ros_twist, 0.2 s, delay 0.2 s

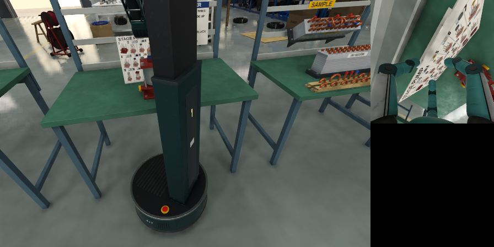R 339 -467 1077, 11 -13 -98, -64 75 -17, 60, tips 0 -39 152, 33 19 153, -33 19 152. Base. Camera -455 622 1328, 36 -70 -62, -90 -43 -3

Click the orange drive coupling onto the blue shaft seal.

twist: {linear: {x: 0.000, y: 0.000, z: 0.000}, angular: {x: 0.00, y: 0.00, z: 0.00}}
gripper: {position: 0.060}
thumb: {thumb_x: 0.000, thumb_y: 0.000, thumb_z: 0.000}
index: {index_x: 0.000, index_y: 0.000, index_z: 0.000}
middle: {middle_x: 0.000, middle_y: 0.000, middle_z: 0.000}
cmd_vel: {linear: {x: 0.043, y: 0.000}, angular: {z: -0.01}}
